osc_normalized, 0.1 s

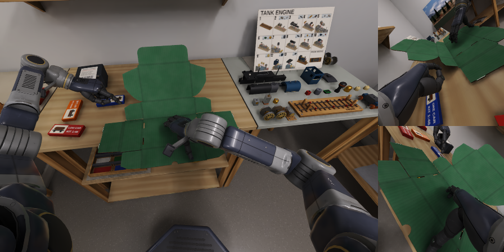R 438 66 823, 8 7 -99, 77 62 10, 96, tips 16 -35 108, 21 130 107, 4 118 115, -13 131 104, -31 124 84. L 576 384 865, 5 -24 -97, -22 94 -25, 0, tips 33 -78 94, 29 -110 121, 6 -40 64, -10 -38 59, -22 -38 54. Base. Camera 111 7 1311, 64 4 -77, 6 -100 0

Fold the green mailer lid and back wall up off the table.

[-0.003, -0.001, 0.005, 0.000, 0.000, 0.000, -1.00, -0.006, -0.004, -0.008, 0.000, 0.000, 0.000, 0.001, 0.039, -0.015, 0.000, 0.000, 0.000, 0.000, 0.000, 0.000, -0.002, -0.002, 0.004, 0.000, 0.000, 0.000, 1.00, 0.000, 0.000, 0.000, 0.000, 0.000, 0.000, 0.000, 0.000, 0.000, 0.000, 0.000, 0.000, 0.000, 0.000, 0.000, 0.000, 0.000, 0.000]
